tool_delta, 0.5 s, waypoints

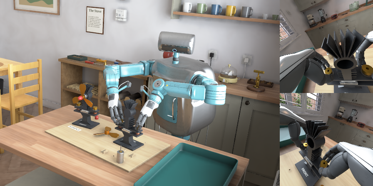R -57 578 1422, 41 91 -11, -28 1 -96, 27, tips 15 26 124, 21 68 125, 4 69 125. L 35 576 1354, -34 94 6, 18 0 98, 27, tips 16 -27 124, 21 -68 125, 4 -68 125. Base. Camera 707, 2 29 96, 100 -7 0

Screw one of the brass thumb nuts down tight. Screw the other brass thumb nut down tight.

R501500500506500484488t500507500i500494500m500495500 L500500501506500485491t499495499i500507499m500505500 B500500500
